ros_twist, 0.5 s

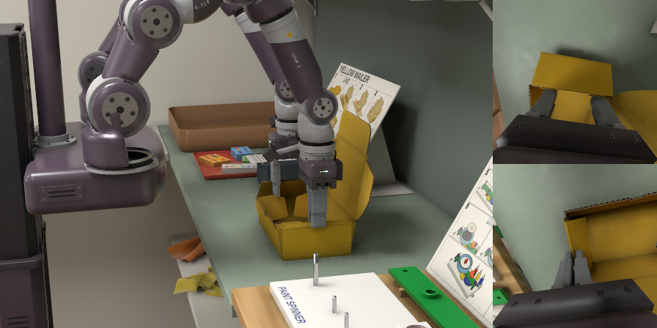R 422 -183 78, 0 0 -100, 3 100 0, 8. L 431 26 79, 1 1 -100, 100 -4 1, 63. Base. Camera -5 -1613 584, 19 95 -26, 98 -21 -2

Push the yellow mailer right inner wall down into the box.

right_twist: {linear: {x: -0.001, y: -0.001, z: 0.004}, angular: {x: 0.00, y: 0.00, z: 0.00}}
right_gripper: {position: 0.000}
left_twist: {linear: {x: 0.000, y: 0.001, z: 0.004}, angular: {x: 0.01, y: 0.00, z: 0.00}}
left_gripper: {position: 0.093}
cmd_vel: {linear: {x: 0.000, y: 0.000}, angular: {z: 0.000}}
